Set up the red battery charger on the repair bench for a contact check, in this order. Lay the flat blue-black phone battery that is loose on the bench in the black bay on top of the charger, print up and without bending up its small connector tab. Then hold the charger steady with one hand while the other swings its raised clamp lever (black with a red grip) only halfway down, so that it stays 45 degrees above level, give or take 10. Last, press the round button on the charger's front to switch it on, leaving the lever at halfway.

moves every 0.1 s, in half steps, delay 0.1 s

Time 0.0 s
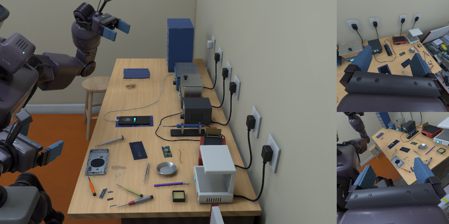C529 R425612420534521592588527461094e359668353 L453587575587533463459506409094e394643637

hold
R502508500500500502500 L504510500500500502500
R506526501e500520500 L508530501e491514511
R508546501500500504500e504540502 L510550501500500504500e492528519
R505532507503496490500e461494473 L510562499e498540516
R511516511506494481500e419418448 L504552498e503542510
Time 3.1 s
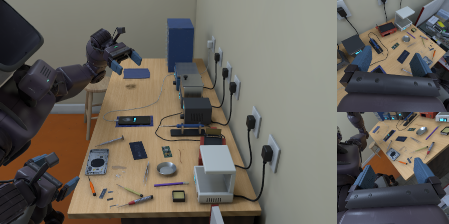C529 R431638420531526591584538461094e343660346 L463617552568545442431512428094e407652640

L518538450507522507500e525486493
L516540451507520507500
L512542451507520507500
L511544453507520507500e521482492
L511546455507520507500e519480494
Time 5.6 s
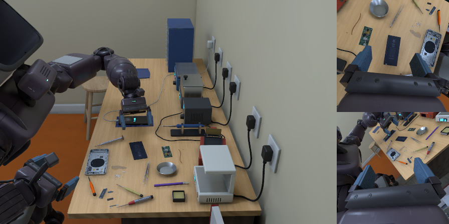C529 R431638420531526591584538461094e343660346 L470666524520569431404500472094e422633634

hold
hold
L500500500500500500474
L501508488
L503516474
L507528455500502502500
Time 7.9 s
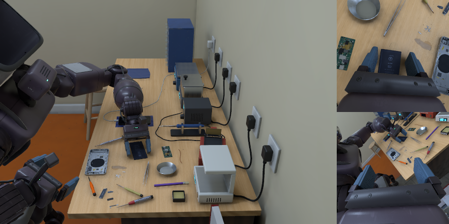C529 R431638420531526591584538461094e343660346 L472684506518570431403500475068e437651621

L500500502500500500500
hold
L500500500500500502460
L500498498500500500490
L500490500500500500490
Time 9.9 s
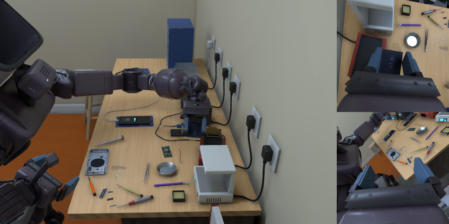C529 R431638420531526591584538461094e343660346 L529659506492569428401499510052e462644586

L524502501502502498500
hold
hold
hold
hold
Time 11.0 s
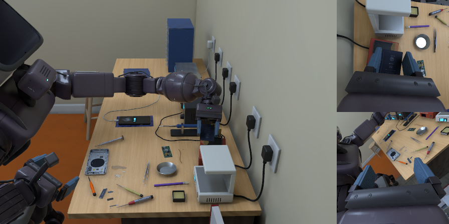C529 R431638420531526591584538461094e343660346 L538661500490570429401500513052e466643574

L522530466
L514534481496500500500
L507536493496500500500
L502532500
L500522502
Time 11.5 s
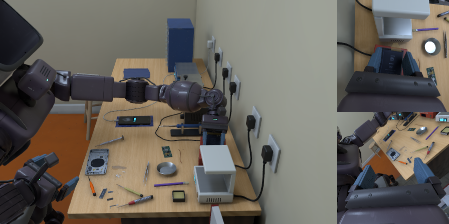C529 R431638420531526591584538461094e343660346 L541670496489567427401500514052e467646566

L498512500
L500508500
hold
L500506500500500502500
hold
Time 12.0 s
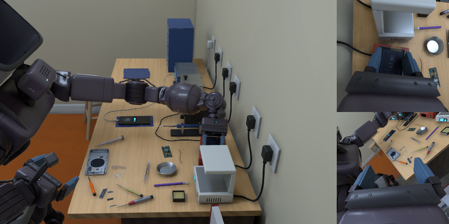C529 R431638420531526591584538461094e343660346 L541671496490567427401500514052e467647566

hold
hold
L500502500
L500498500
L500498502
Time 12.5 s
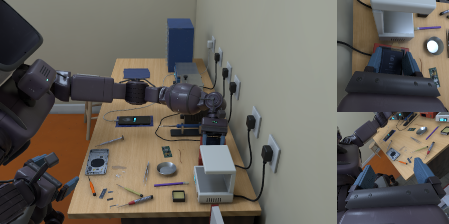C529 R431638420531526591584538461094e343660346 L541671496489567427401500514052e467647566

L500498504
L501498508
L501500506500500500510
L502500504500500500509
L500500502
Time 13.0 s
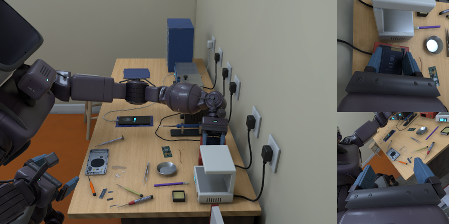C529 R431638420531526591584538461094e343660346 L541671497489567427401499514052e467647567

hold
hold
hold
hold
hold
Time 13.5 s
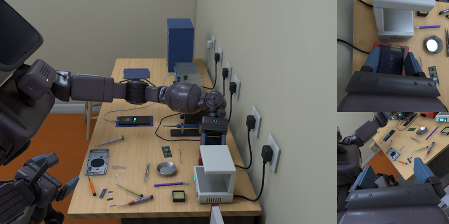C529 R431638420531526591584538461094e343660346 L541671497489567427401499514061e467647567

hold
R515504506499494494460 L500488500
R535506512499486488460 L500474502502500500476
R562510523500478480460 L501460510504500498500
R581512533499474476500 L501454524506500499500
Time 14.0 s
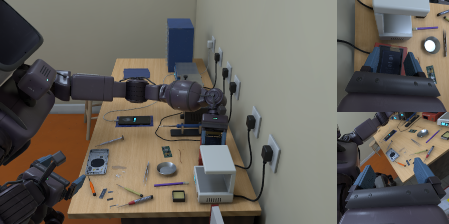C529 R438639423525523594590531469094e354661343 L541666498490568428401500514061e467644568

R593514551497476473500 L508460553508496499500
R595514563497480475460 L509474576508496501500
R592512577496484479460 L511486594508494501500
R586512578494490483460 L513492596508494499500
R565510564495498489462e592426506 L509496578506496499500
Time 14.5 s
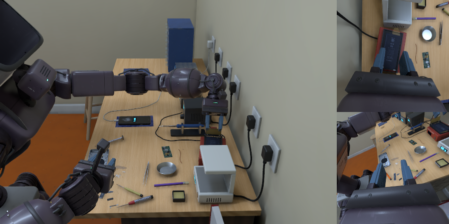C529 R461643440512523597598511486024e390649341 L544659517493574433400499510037e466639577

R543506545497502494500 L506498551504498500500
R530504536e543442507 L504500535504498500500
R530504534496502498500 L504502533
R530506536496502498500 L504502535502496500500
R529504531496504498500e541462515 L503502529502496500500e497498512
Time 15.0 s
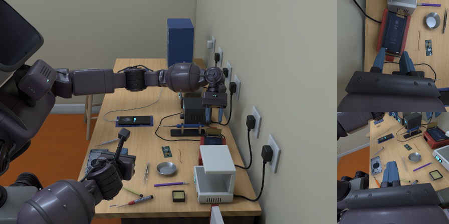C529 R471645450513526596599507485000e404633344 L545659529495575435400499507037e465638582

R525504527e537484512 L502506520502496498500e494498515
R523502527498504500500e535502512 L502512514e497498512
R523504527498504500500e533516510 L503512512502496500500
R521504527498504500500e537522514 L501510512
R521504527496504500500e537526514 L501510512500498500500
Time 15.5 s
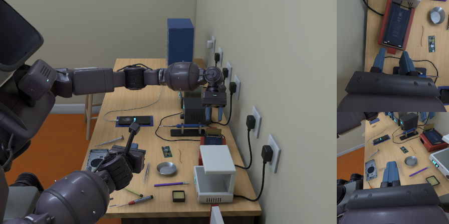C529 R477646457516528595598506481000e414634347 L545662533497577436400500504037e464638585

R523502529496504500500e535526514 L501512512500496500500
R530504536496508500500e546530523 L501510510
R540506551494512499500e563536533 L499512508500496500500
R551512564494514501500e575538545 L501520506500496500500
R556512571492518503500e580520553 L504516504
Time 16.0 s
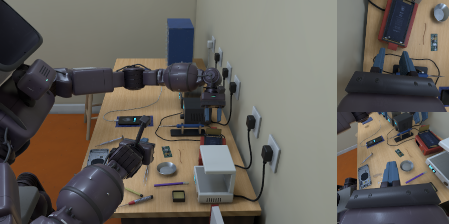C529 R487648469523533592596505474000e429643355 L546666535499577436400499501037e462640587

R556508571491524505500e580506557
R558510571489528507500e579508563 L498498500500500500500
R562518570489532509500e578522573
R564518570489538509500
R567518566487546511500
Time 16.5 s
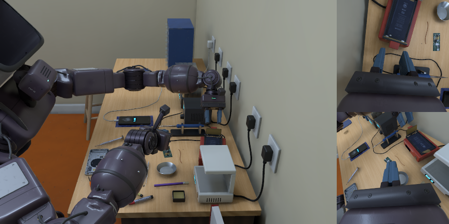C529 R502652488543543579586507450000e449648373 L546666535499577436400500500037e462640587

R571520565486554513500
R570526554486560515500
R565528544488564515500e556506607
R557526527488566513500e545492598
R551524512489566511500e536494593
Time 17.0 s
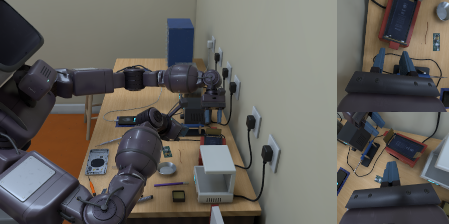C529 R519657501570557543548506413000e465652400 L546666535500577436400500501037e462640587

R544528501489564511500e528502586
R541530495489562511500e523502579
R531522493491550507500
R519514494493536505500
R509510493496522504500
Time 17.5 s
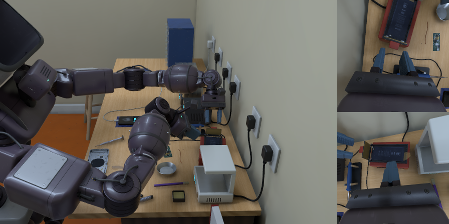C529 R528663501577563502503500400000e471652418 L546666535499577436400500500037e462640587

hold
hold
R500500500
hold
L500500500
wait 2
R506508499 L500502500
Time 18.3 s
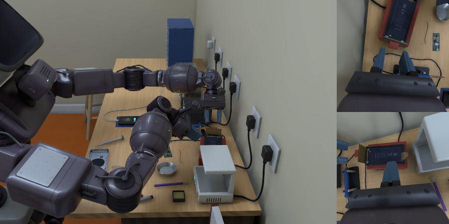C529 R529663501577564498499499400000e471652420 L546666535499577436400500501037e462640587

R512518497 L500506498
R522532499502498502500 L499512494
R529542497 L499516494
R527544497502498500500 L499518494
R520538498 L499516494500498500500
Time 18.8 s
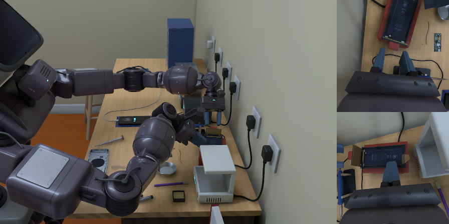C529 R534672500576565500500500400000e470656420 L545669534499577436400500500037e462642587

R510528499500498500500 L499512494
R504522500500498500500 L498508498
R500518500
R500520500 L502504500
hold
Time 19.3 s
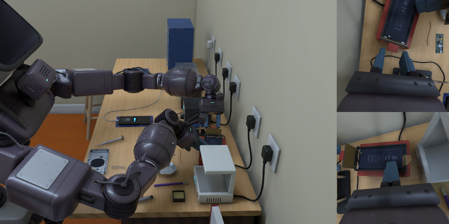C529 R535675500577564501501500400000e469658420 L545671533500576436400500500037e462643587

hold
R504518498 L502500500
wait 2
R502516498 L502502496500504500500
L503502492500508500500
R504514498 L502502486500510500500
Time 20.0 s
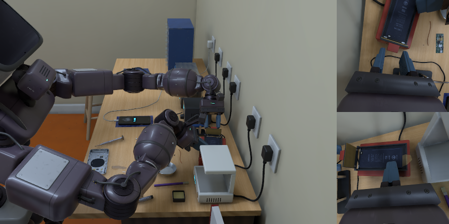C529 R535675500577564501501501400000e470658419 L545671533499576436400500502037e463643586

R504510498 L500502484500510500500
L500502482500508500500
R502508498 L502498482
R502508498 L500498484500502500500
L500502484
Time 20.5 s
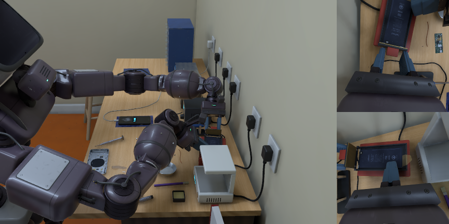C529 R535675500577564501501500400000e470658420 L545671529495576436400500508037e464643582

L500504484
L500506486
L499506490
L501506494
hold
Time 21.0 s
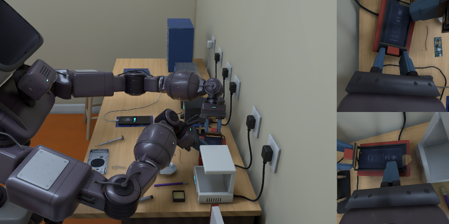C529 R535675500577564501501500400000e470658420 L544672525495576436400500508037e464643581

hold
hold
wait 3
L502504500
hold
hold
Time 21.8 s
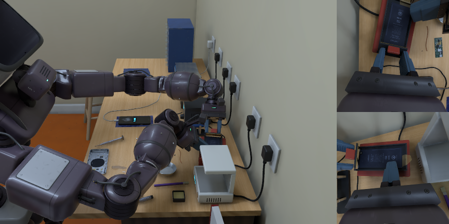C529 R535675500577564501501500400000e470658420 L544672525495576436400500508037e464643581

hold
L502496504500500500540
L503488510500500500540
R502506498 L504470521500500500540
R500504500 L503452527500500500540
R492498499500500504500 L492436531498496500540
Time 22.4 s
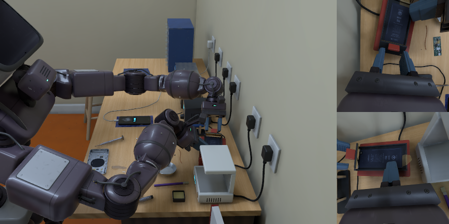C529 R535675500577564501501500400000e470658420 L545667528495576436400500508052e464640582

R480492500499498510500 L476430532496492500535
R464496498499494524500 L456432535492486501500
R450508496498492536500 L444436532488482501500
R444524494497490542500 L451454527490482501500
R450532494497490542500 L466470518492488501500
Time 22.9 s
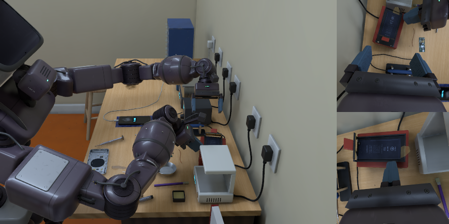C529 R527676500563578503505500400000e469657418 L535650537502573431400500497094e455637602

R471540493498494534500 L483488508
R493544495500496520500 L494496503
R511540495499498510500 L498502500500500500500
R521528496
R520512498500500500500
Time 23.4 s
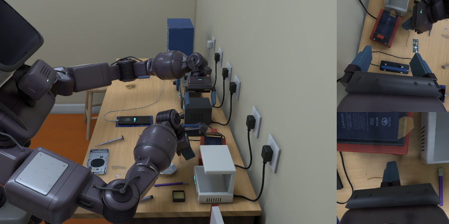C529 R523685498545589504509500400000e469660418 L532648538505571430400500493094e453637605

R516506498
R510502499
R506500501
R504500500
hold
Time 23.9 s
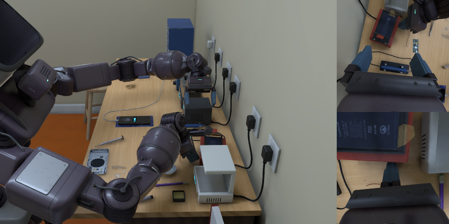C529 R526686498545589505510500400000e469660419 L532648538505571430400500493094e453637605

hold
R494502499e500494496
R486498500
R475490503
R465480504500500500540
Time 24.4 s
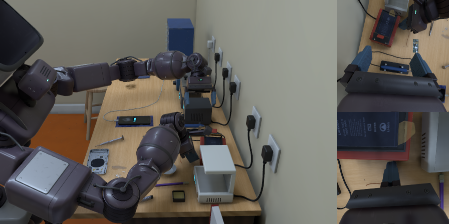C529 R524686498545589505509500400000e469659418 L532648538505571430400500493094e453637605

R459466507500502496540
R459452509501502492540
R470444519502502482540
R483442522501504472540
R493444527502508466540
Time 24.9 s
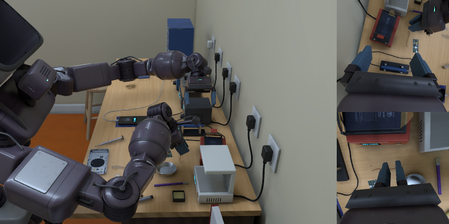C529 R515674501554584505508501400030e470656418 L532647538505571430400500493094e453637605

R501448526502508466540
R502462520501506472540e508476515
R502476514502504482528e507476507
R501488506501502490500e504484502
hold
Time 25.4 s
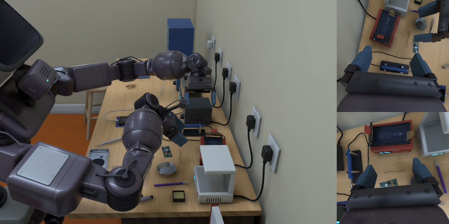C529 R515664506572569503503501400094e472650421 L532648538505571430400500493094e453637605

hold
hold
hold
R500500500
hold
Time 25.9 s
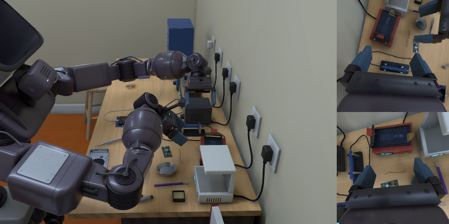C529 R515664506573568502503500400094e472650421 L532648538505571430400500493094e453637605

hold
hold
hold
hold
hold
